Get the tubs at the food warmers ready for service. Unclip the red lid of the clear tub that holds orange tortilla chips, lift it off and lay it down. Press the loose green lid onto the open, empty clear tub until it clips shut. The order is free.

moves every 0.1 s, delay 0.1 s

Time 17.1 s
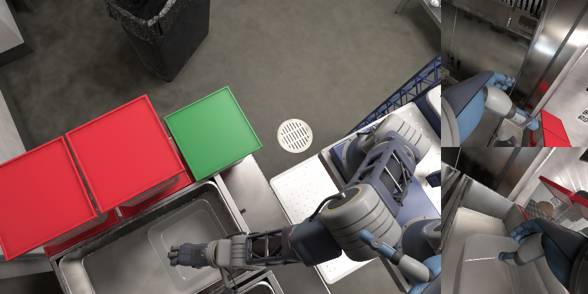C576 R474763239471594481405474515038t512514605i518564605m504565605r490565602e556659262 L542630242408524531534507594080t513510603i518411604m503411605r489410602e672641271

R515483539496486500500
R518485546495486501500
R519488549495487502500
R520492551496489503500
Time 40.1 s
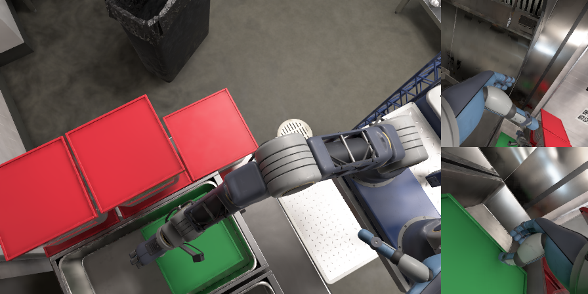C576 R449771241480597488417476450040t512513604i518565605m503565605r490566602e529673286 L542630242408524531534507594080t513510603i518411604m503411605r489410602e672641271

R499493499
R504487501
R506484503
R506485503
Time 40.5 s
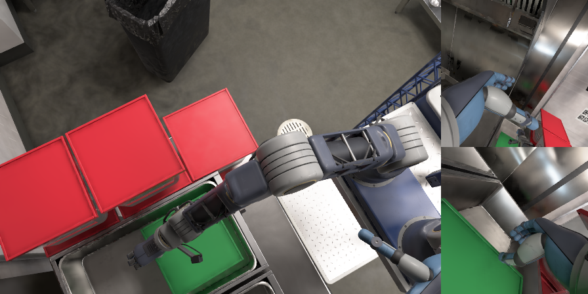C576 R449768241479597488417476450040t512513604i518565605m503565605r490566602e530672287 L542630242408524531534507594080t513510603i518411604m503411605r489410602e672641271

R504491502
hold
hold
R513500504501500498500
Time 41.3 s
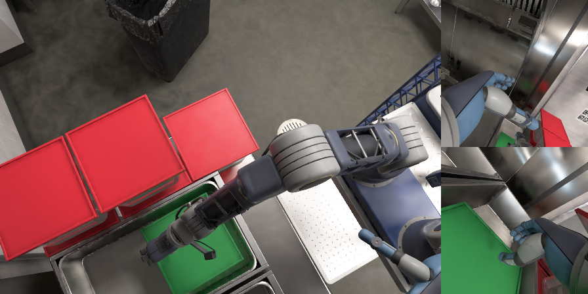C576 R460766245485599491415483450040t512513604i518565605m503565605r490566602e535664287 L542630242408524531534507594080t513510603i518411604m503411605r489410602e672641271

R529501507504500494500
R529501508504500494500
R529502508503500494500
R524504507503500495500
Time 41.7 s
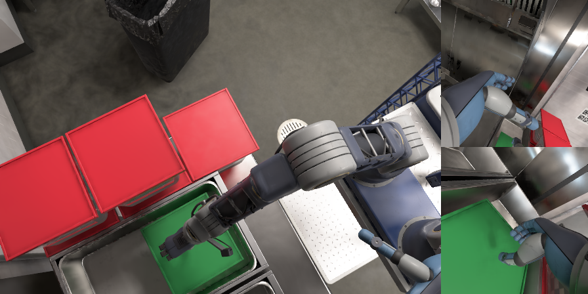C576 R472767248494600497414493449040t512513604i518565605m503565605r490566602e540659287 L542630242408524531534507594080t513510603i518411604m503411605r489410602e672641271

R518508505502500497500
R511512503501500498500
R505516501
R501515501
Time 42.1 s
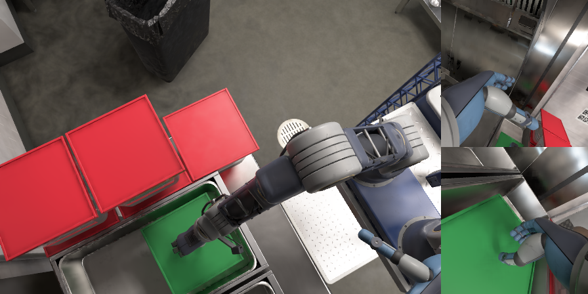C576 R479771250499600499414498449040t512513604i518565605m503565605r490566602e542658286 L542630242408524531534507594080t513510603i518411604m503411605r489410602e672641271

R501512501
R502512501
R502517501
R502521501
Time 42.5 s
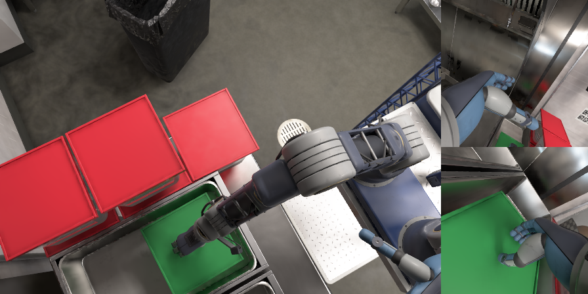C576 R478774250499600499414498449042t512511604i518565605m503565605r490566602e540660285 L543630242408524531534507594080t513510603i518411604m503411605r489410602e672641271

R504524502t500504501m500501500
Rt500504501m500501500
R505524503t501510500i500497500m500499500
Rt501516499i500494500m500498500
Rt502521498i500491499m500496500
R505522503
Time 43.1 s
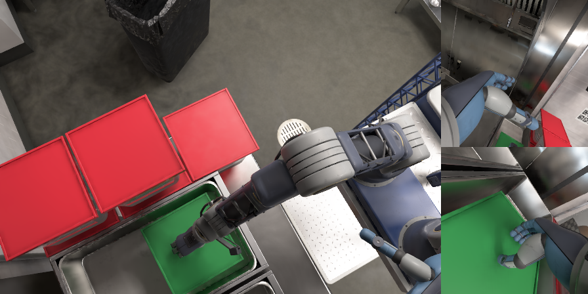C576 R478774249499600499414499449043t512509603i518564605m503564605r490566602e539661285 L543630242408524531534507594080t513510603i518411604m503411605r489410602e672641271

R504509503t501514500i500496500m500501500r500503500
R504493502t501503501i500504501m500509501r500507500
R502473501t500490501i500511501m500514501r500509500
R501455500t500485500i500513500m500512500r500508500
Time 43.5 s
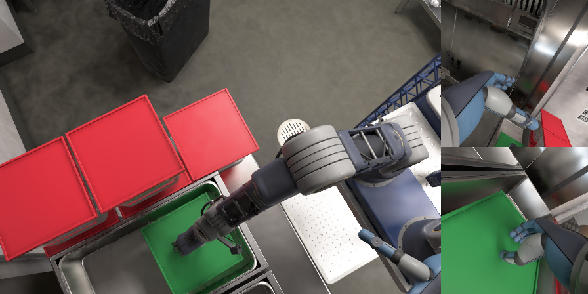C576 R479774250500600500414500449032t513518604i518563605m503564605r490568602e540660286 L542630242408524531534507594080t513510603i518411604m503411605r489410602e672641271

R502449501t500489500m500507500
R501452501t500495500
R501469501
hold
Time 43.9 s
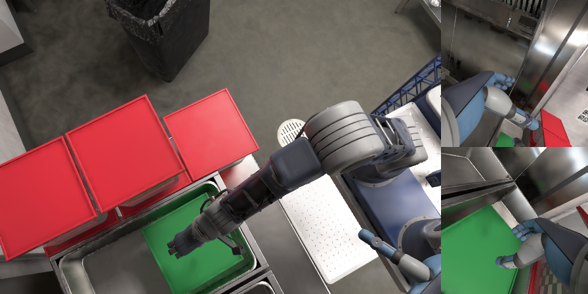C576 R479754250499600499414499449059t513504604i518575605m503575605r490576602e549649294 L542630242408524531534507594080t513510603i518411604m503411605r489410602e672641271

hold
hold
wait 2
R501499500 Lt500503499i500496498m500498499
Lt500510495i500489494m500493496r500496498
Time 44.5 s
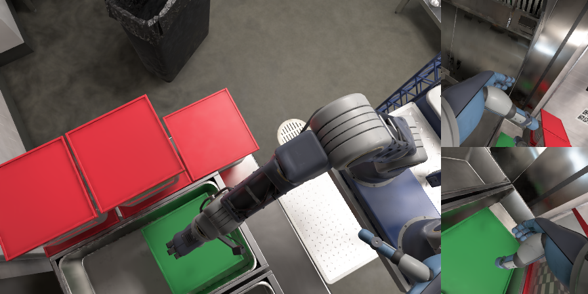C576 R479751250499600499414498449060t513503605i518576605m503576605r490576602e550648295 L542630242408524531534507594080t513510603i518411604m503410605r489410602e672641271

Lt498515491i500483489m500485491r500492496
Lt500517487i500482487m500484489r500484490
Lt500512490i500487490m500489492r500483488
Li500493492m500491493
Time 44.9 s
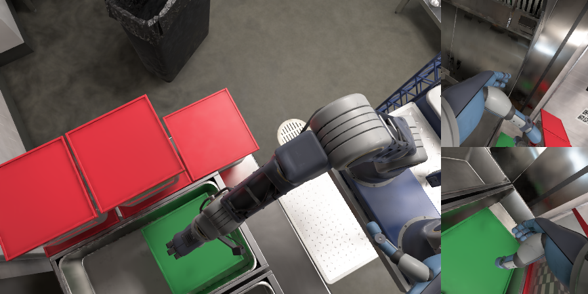C576 R479751250499600499414498449060t513503605i518576605m503576605r490576602e550648295 L542630242408524531534507594080t512526594i518395596m503396596r489399596e672641271

Lm500495496
Lr500497497
R501499502500499501500i500499500r500499500 L501501501500501500500t500501499
R502496505497498504500t500505500i500496500m500498500 L495508505500504501500
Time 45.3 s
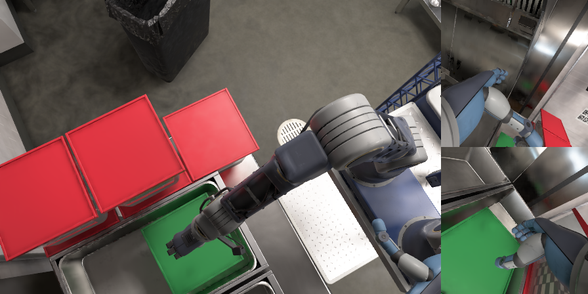C576 R479751250499600499414498449060t513503605i518576605m503576605r490576602e550648295 L542630242408524531534507594080t512531590i518390590m503390591r489389588e672641271

R504493510494497507500t500502500i500498500r500498500 L488518510501508502500
R506490515491496509500t500509500i500494500m500497500 L482526514502511502500
R507487518489495511500t500501500i500499500r500497500 L478532517502512502500
R510483520488493513500t500507500i500495500m500498500 L475537518502512502500
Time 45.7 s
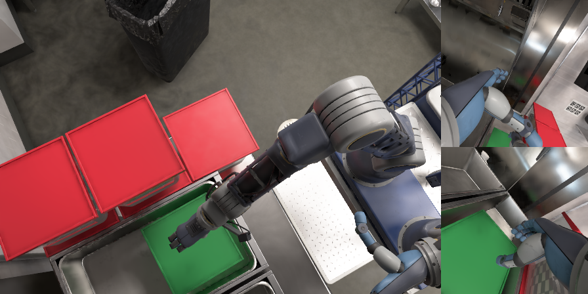C576 R480748254488599489418484445052t513508605i518571605m503573605r490575602e552646302 L536639247412521543545506589080t512531589i518390589m503389591r489389587e670639264

R512481521488492513500t500499500i500499500m500499500r500497500e510494530 L474539518503511502500
R513480523488492512500t500504500i500497500m500498500 L474540518503509502500
R513479523489492511500t500499500i500499500m500499500r500497500 L474541518503507503500
R513478525489491511500t500504500i500497500m500499500 L474542519503505503500
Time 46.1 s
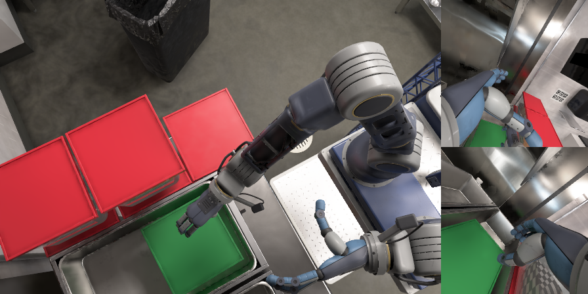C576 R484740263472591469430459442047t513511605i518569605m503572605r490572602e556643315 L524656255419517557558504581080t512531589i518390589m503389591r489389587e658634255

R513478525489491510500t500501500i500499500m500496500r500497500 L475543519503503502500
R511479527490491509500t500508499i500495500m500497500 L476543519503501502500
R510479527490491509500t500501500i500499500m500495500r500497500 L476543519503500502500
R508480528490491508500t500508499i500494500 L477544519503499502500
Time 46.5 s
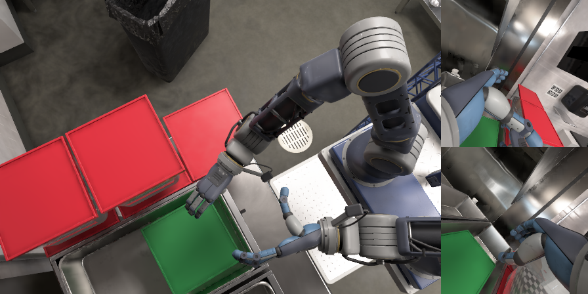C576 R488730274464580452446440441040t513515605i518566605m503568605r490569602e561642325 L512675263421511560561503579080t512531589i518390589m503389591r489389587e637630253

R506482529491491508500t500499500i500500501m500499500r500497500 L477544520503498502500
R504484530492491507500i500499500m500498500 L478543520503496502500
R502485530492491507500t500498500i500499500m500499500r500497500 L478543521502495502500
R500486530491491506500m500497500r500497500 L479543522502494502500
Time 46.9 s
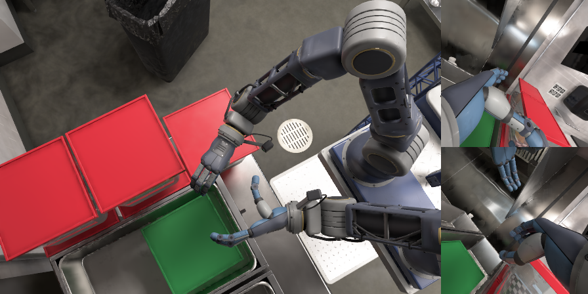C576 R490722286463569437461427444037t513516604i518564606m503566606r490566602e562644334 L502695271418507557557501582080t512531589i518390589m503389591r489389587e610634250

R498488530491491505500i500499500m500499500r500497500 L478543522502494502500
R495491530492492505500t500508499i500495499m500497499 L478542522502493501500
R492493529492492505500t500501500i500499500m500499500 L478542523502492501500
R490494527492492505500t500509499i500494499m500496499 L477541524502491502500
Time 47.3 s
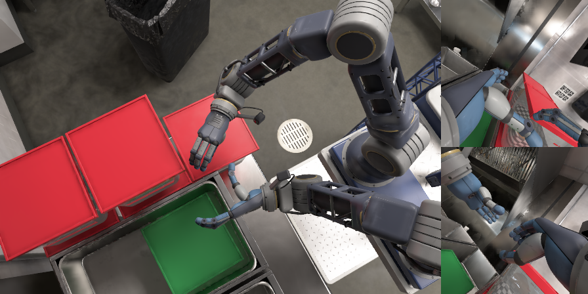C576 R488717298467557425474418449031t513518604i518560605m503563605r490563602e559649343 L491714281413503549549500587080t512531589i518390589m503389591r489389587e584646253

R487497525493493505500t500498500i500502500m500499500 L476538524501490502500
R486500519493494504500 L476532522501490502500
R487502512493495503500 L477526519500491501500
R488503502494496503500 L478517515500492501500
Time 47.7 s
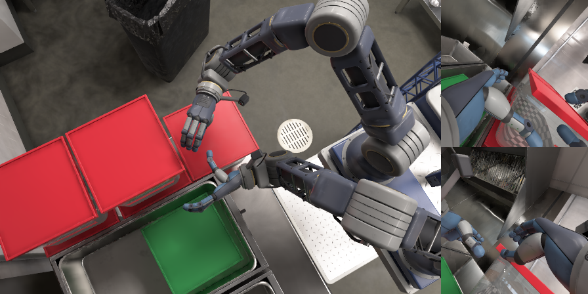C576 R482717308472546416484411457030t513519604i518561605m503562605r490562602e553659352 L480730290407500536536499593080t512531589i518390589m503389591r489389587e566664263

R490503496496497503500 L482508511500493501500
R495502496 L490503506
R500500498499500500500
hold
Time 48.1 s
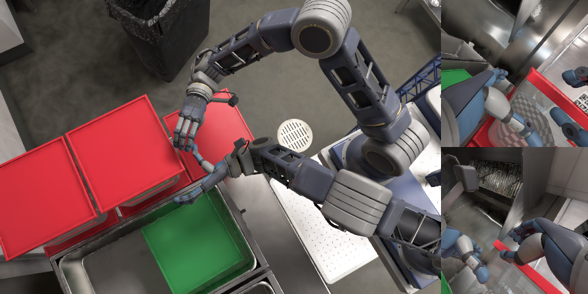C576 R478718307474541412489409461032t513518604i518562605m503562605r490562602e547665354 L473734294404500528528500596080t512531589i518390589m503389591r489389587e560674269

hold
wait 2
L502498499
R502499499 L502497499
hold
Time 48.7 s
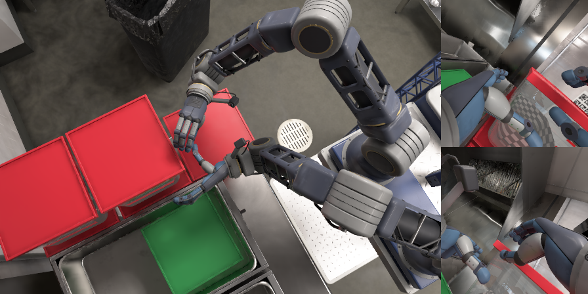C576 R478718307474541412488409461032t513518604i518562605m503562605r490562602e547665355 L473733294404500528528500596080t512531589i518390589m503389591r489389587e560674269

hold
hold
R499500495t500502500i500499500 L495499502
R496502490t500506500i500497500m500498500r500499500 L488499504
R495503488t500502500i500499500m500499500 L485499505
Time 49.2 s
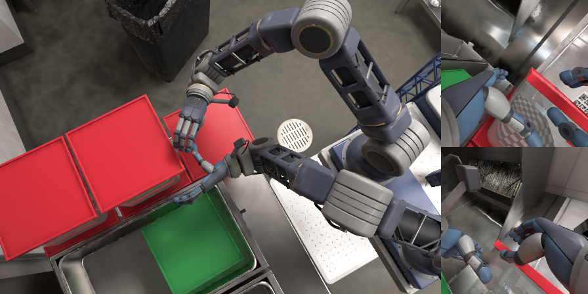C576 R478718306474541412488409461031t513518604i518562605m503562605r490562602e547665354 L472733294404500528528500596080t512531589i518390589m503389591r489389587e560674269

R495503489t500507499i500496500m500497500 L485498505
R495503489t500497500i500501500m500500501e495506500 L486498505
R496503489 L486499505
R496502490t500495501m500501500 L485499505
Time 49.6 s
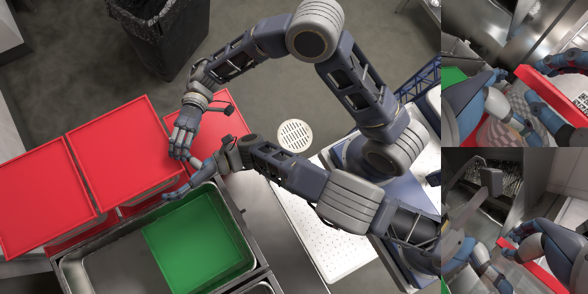C576 R475720301474541412488409461024t513523604i518559605m503560605r490562602e544668353 L465733296404500528528500596080t512531589i518390589m503389591r489389587e558678270

R496502490 L486498504
R498501493 L492499502
hold
hold
